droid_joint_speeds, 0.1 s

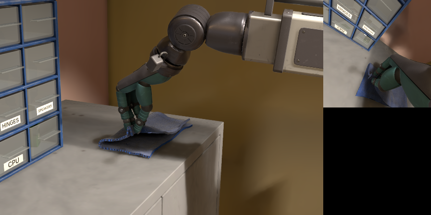R joints 45 95 34 -13 -60 22, 473 -454 53, 0 1 -100, 43 -90 -1, 0, tips 16 43 122, 21 60 122, 4 55 124, -13 52 120, -28 54 107. Torso joints 613. Camera 884 361 363, -48 -83 -28, -87 50 2

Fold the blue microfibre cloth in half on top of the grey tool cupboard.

[0.03, 0.01, -0.038, 0.14, 0.04, -0.23, 1.00, 0.000, 0.000, 0.000, 0.000, 0.000, 0.000, 0.000, 0.000, 0.000, 0.000, 0.000, 0.000, 0.000, 0.000, 0.000, 0.000]
